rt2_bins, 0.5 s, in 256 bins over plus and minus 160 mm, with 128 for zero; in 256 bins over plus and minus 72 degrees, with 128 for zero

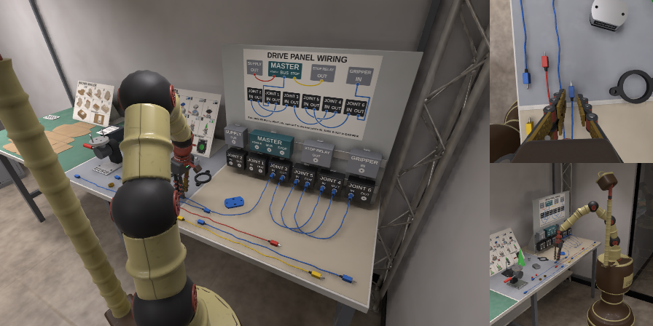R 388 478 50, -4 19 -98, 98 22 0, 24. Base. Camera -60 -323 736, 62 58 -54, 67 -74 -3

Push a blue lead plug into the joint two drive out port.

0 129 128 109 128 128 128 209 128 128 128
